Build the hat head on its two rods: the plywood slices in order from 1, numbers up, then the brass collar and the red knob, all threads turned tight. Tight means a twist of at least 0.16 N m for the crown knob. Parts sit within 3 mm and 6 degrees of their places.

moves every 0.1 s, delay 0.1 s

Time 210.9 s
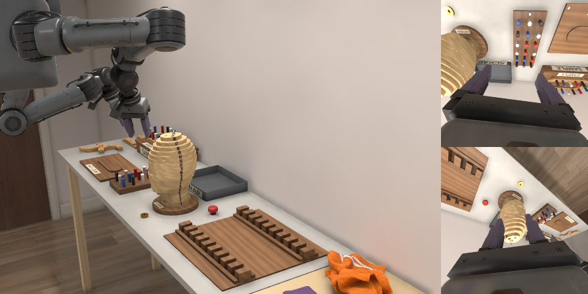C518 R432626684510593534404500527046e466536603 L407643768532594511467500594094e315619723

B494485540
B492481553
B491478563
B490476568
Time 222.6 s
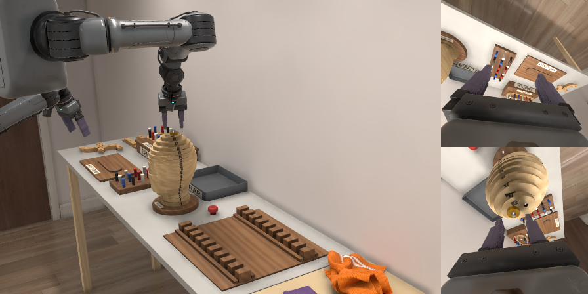C518 R455631727494593535401500483046e484541638 L363643758525594524430500572094e298619679

R517508486497492498500
R525519480495489496500
R528526477494486495500e502502495
R528531476494485495500e501503496 Le500500500
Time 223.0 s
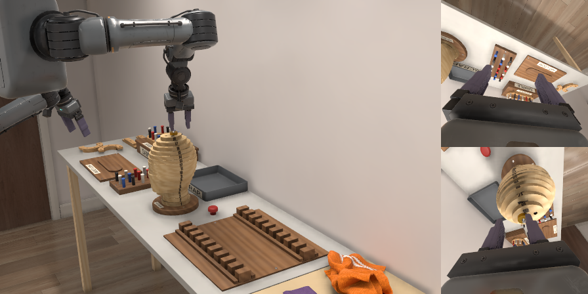C518 R462633722495595530404503472046e485540635 L363643758525594524430500572094e298619679

R526534476494484495508e500506497
R523538477494484496500e499511503
R519543478494484496500e497513507
R517545482494484496500 Le500500500
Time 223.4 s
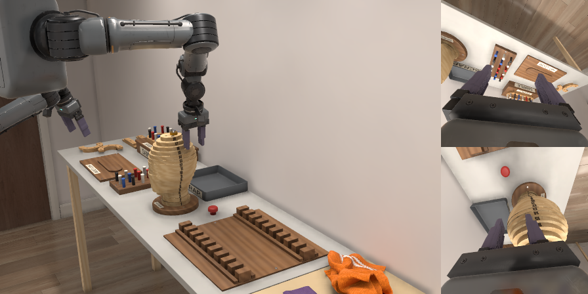C518 R474648712495598520414506450046e485543634 L363643758525594524430500571094e298619679

R515546485494484496500
R514547488493484497500
R513546491493485497500
R512544495494486497500
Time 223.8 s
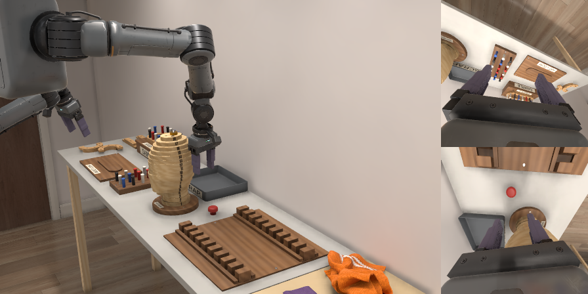C518 R481669705497599510429505430054e481552641 L363643758525594524430500571094e298619680

R510539496495487498500e482530519
R507528497497490499500e486527512
R505519498498494499500e490520507
R503511499498496499500e492512505
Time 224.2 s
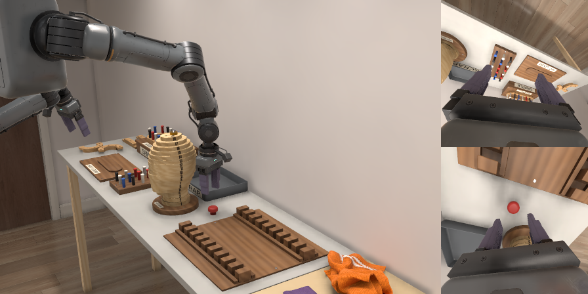C518 R486685703499600502444501417054e474564649 L363643758525594524430500572094e298619679

R501506500
R501502501
hold
hold
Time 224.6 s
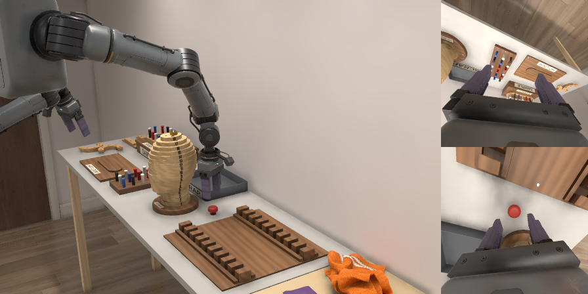C518 R487689703500600500447500415054e471568651 L363643758525594524430500571094e298619679

hold
R501508500
R501517499500499499500
R500525499
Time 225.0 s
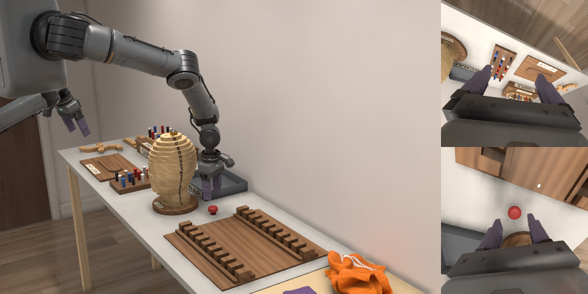C518 R487691703500600500447500415054e471569651 L363643758525594524430500571094e298619679

R500527500
R501522500
R501516500
R501510500
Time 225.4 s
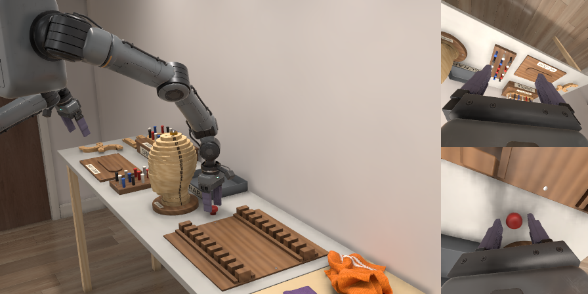C518 R487701703500600500448500415054e463578655 L363643758525594524430500571094e298619679

R500506500
hold
hold
R500500500500500500460
R500500500500500500460
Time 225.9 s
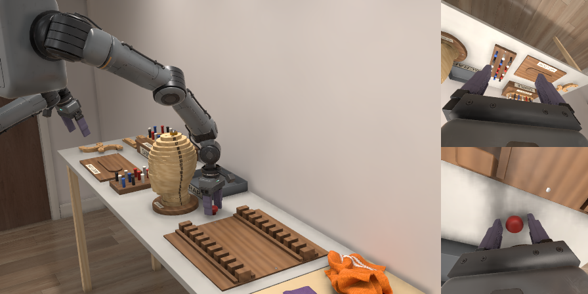C518 R487704703501600500448500415054e460581656 L363643758525594524430500571094e298619679

R499500500500500500460
hold
hold
R501500500500500500461
R501498500
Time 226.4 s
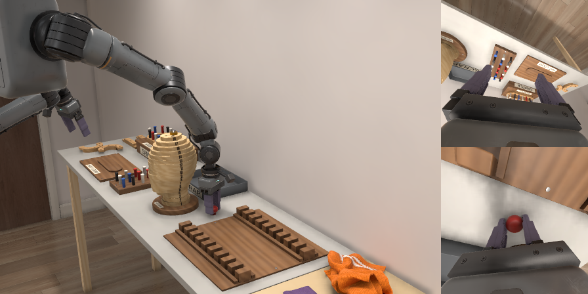C518 R487704703500600500448500415034e460581656 L363643758525594524430500571094e298619679

R500490500
R500479500500499500500
R499468500500495500500
R496460500500490500500
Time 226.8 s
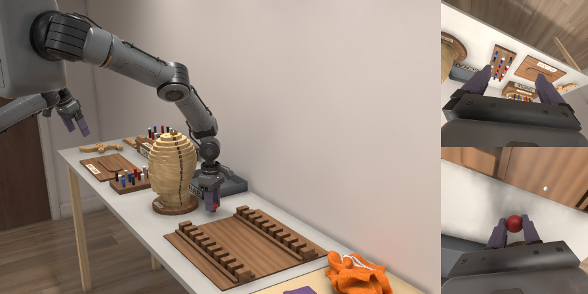C518 R487699703501600500448500414034e465577654 L363643758525594524430500572094e298619679

R493454501500485501500
R491451502500482501500
R490451502500481501500
R490452502500481500500
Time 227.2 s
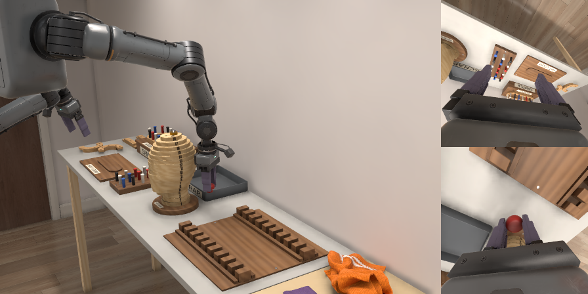C518 R484680703501600501467501406034e476560648 L363643758525594524430500572094e298619679

R489453504499481500500
R488454505499481500500
R487456506500481501500
R486457507500481501500
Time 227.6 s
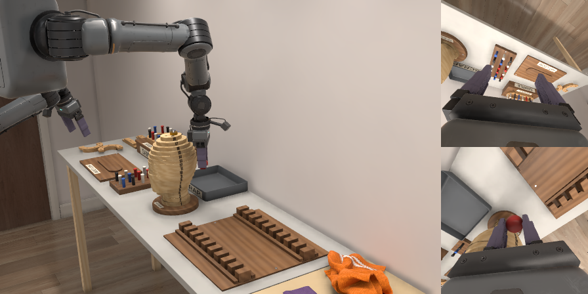C518 R479659705501600501496501400034e481545645 L363643758525594524430500572094e298619679

R484459509499482500500
R483461510499482500500
R483464511500481500500
R484467512500481500500
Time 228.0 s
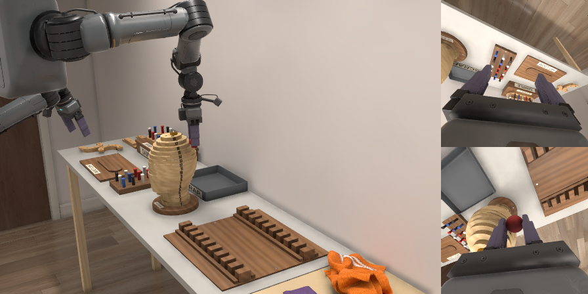C518 R473640708501600500524500403034e480532645 L363643758525594524430500571094e298619679

R484472513500481501500e492479510
R484477514500481501500e490481513
R485482514500481500500
R486486514500481500500
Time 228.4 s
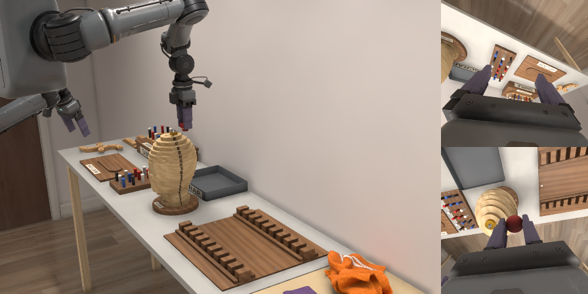C518 R465628713500600501551501414034e477523649 L363643758525594524430500571094e298619679

R487490515500482500500
R488492515500482500500
R489495515500482500500
R490498514500483500500
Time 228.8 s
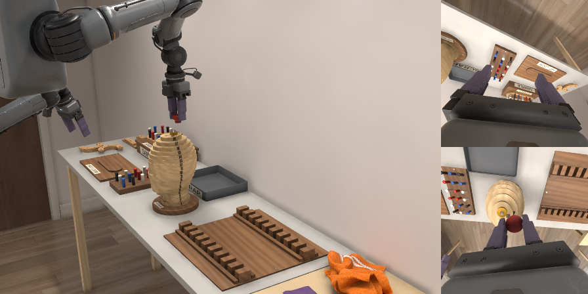C518 R459623719500600500573500432034e473519655 L363643758525594524430500571094e298619679

R492500511500487500500
R495501508500491500500
R497501505500494500500
R498501503500496500500
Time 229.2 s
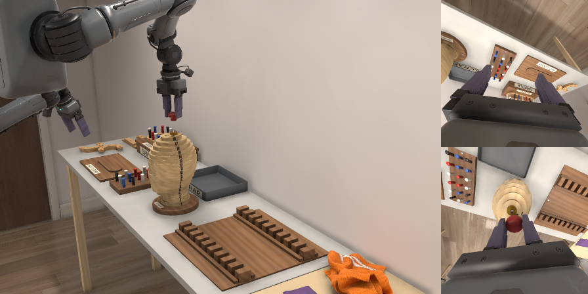C518 R456622724500600500586500448034e469518660 L363643758525594524430500572094e298619679

R499501502
R499500501500499500500
R499500501500499500500
hold
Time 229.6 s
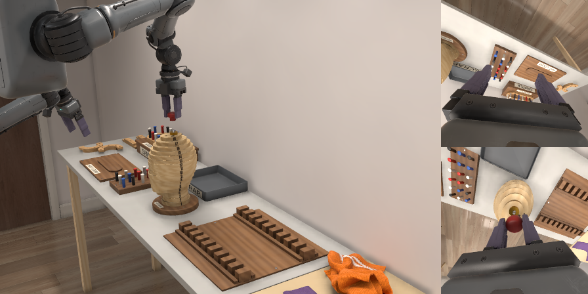C518 R455623725500600500588500452034e468518661 L363643758525594524430500571094e298619679

hold
hold
R500508500500499500500
R500515500
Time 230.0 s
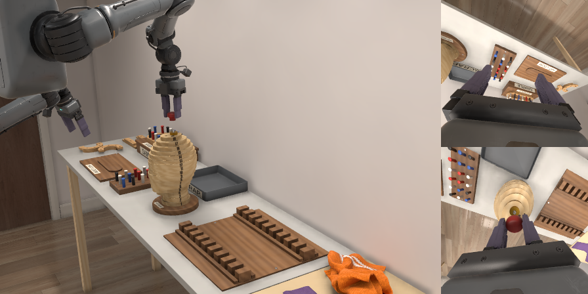C518 R455623726500600500588500452034e468518661 L363643758525594524430500571094e298619679

R499518500
R500516501
R500513501
R500509500500504500500
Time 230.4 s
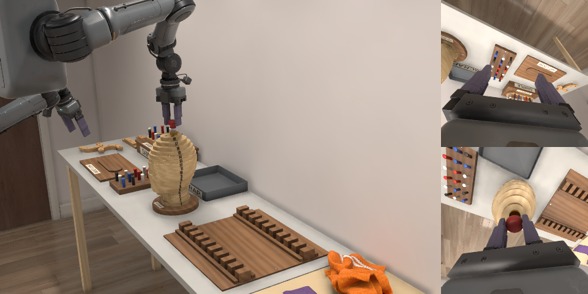C518 R455630726500600500588500453034e468523662 L363643758525594524430500571094e298619679

R500505500500521500500e502506499
R499503500500539500500e504509497
R499503500500548500500
R499503500500550500500
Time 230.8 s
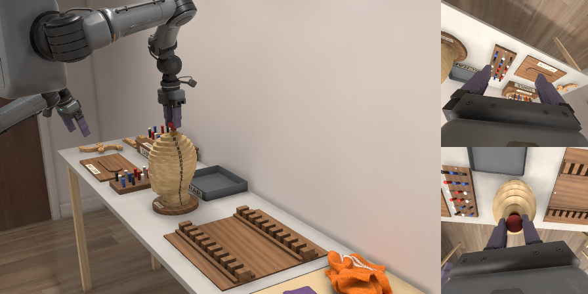C518 R455631726500600500564500423034e468525662 L363643758525594524430500571094e298619679

R499503500500550500500
R499503500500550500500
R499503501500550500500
R499503501500550500500e503512498
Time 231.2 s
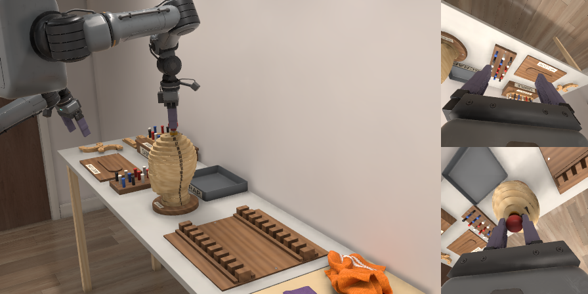C518 R455631725500600500494500400034e471532660 L363643758525594524430500572094e298619679

R499503501500550500500e501503500
R499503501500550500500e501503500
R499503501500550500500e500500501
R499503501500550500500
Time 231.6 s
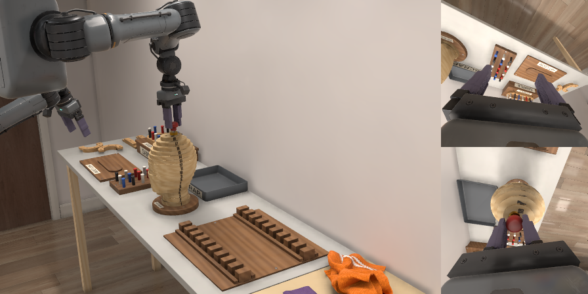C518 R455631725501600500428500431034e471535660 L363643758525594524430500571094e298619679

R499503501500550500500e498500502
R499503501501550500500
R499503501501550500500e499499500
R500503501500550500500
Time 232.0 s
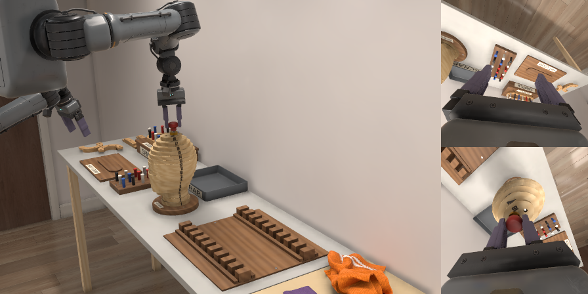C518 R455632725500600500400500498034e472535660 L363643758525594524430500571094e298619679

R500503501500550500500e502508499
R500503501501547500500
R500503501501530500500
R500503501500511500500
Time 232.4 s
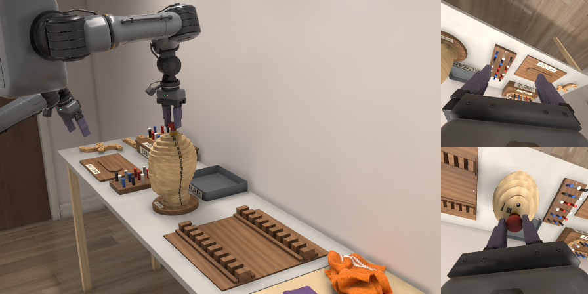C518 R455632725500600500422500562034e472537659 L363643758525594524430500572094e298619679

hold
hold
R500503501500500500512
hold
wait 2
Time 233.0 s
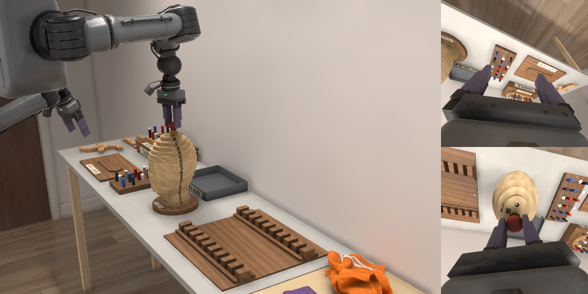C518 R455632725500600499424500565034e472538659 L363643758525594524430500571094e298619679

hold
hold
R500500500501497500500
R500499500501478500500
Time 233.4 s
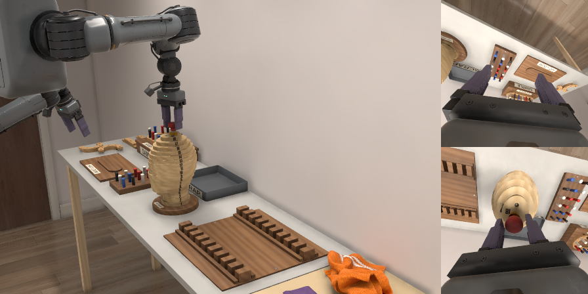C518 R455632726500600499424500565046e472538660 L363643758525594524430500571094e298619679

R500499500500457500500e498486503
R500500501500448500500
R501500501500447500500
R500500499500446500500
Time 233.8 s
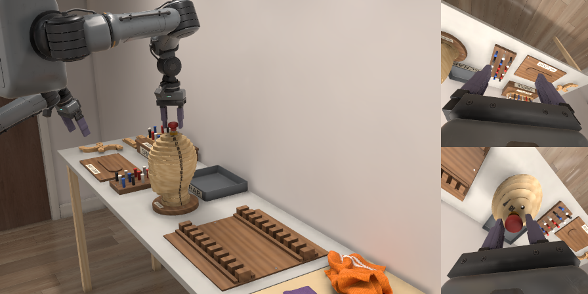C518 R455632726500600500400500508046e471534660 L363643758525594524430500571094e298619679

R500499500500446500500e496484503
R500499500501446500500
R500500500500446500500
R500500500500447500500e493484505
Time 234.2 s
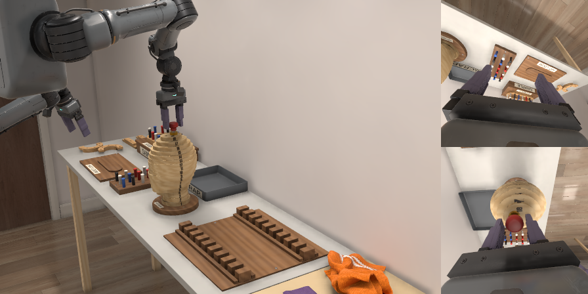C518 R455632726500600500426500432046e469528662 L363643758525594524430500572094e298619679

R500500500500447500500
R500500499500446500500
R500500500500446500500e497494502
R500500501501447500500e501500499
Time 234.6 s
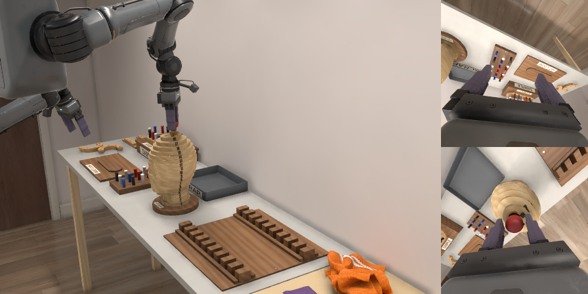C518 R455632726500600500499500400046e466522664 L363643758525594524430500572094e298619680

R500500500500447501500e502502498
R500500499500446500500e500499500
R500500500500446500500e500499500
R500500500500447500500e501501499
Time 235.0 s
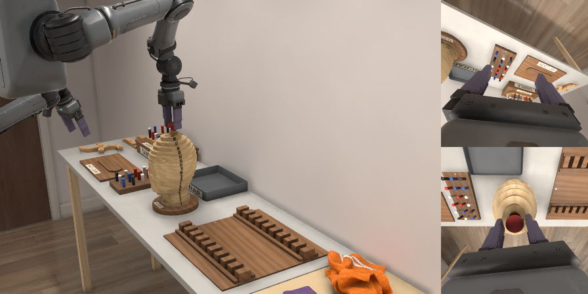C518 R455632726500600500572500430046e466522664 L363643758525594524430500572094e298619679

R500500500500447500500e499500501
R500500500500446500500e500500500
R500500500500446501500e501501499
R501500500500446501500e500500500
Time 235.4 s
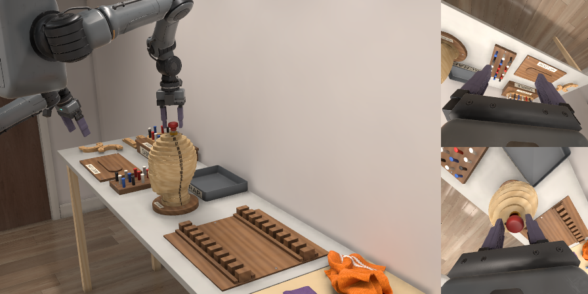C518 R454632726500600500600500504046e466522664 L363643758525594524430500572094e298619679

R501499500500446500500e500500500
R500499500500447500500e500500500
R499500500500447500500e499499501
R500500500501446500500e500499500
